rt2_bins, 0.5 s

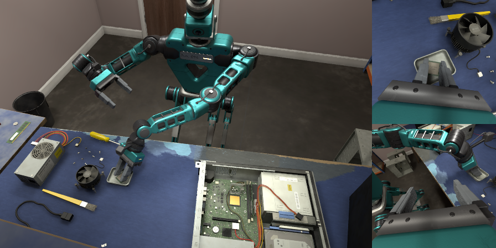R 392 -252 181, 24 83 -51, 96 -28 -1, 94. L 655 -166 24, 58 -31 -75, -47 -88 0, 28. Camera 1112 227 914, -65 -18 -74, -26 97 -1

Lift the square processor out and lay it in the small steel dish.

0 128 128 128 128 128 128 0 128 128 128 128 128 128 137
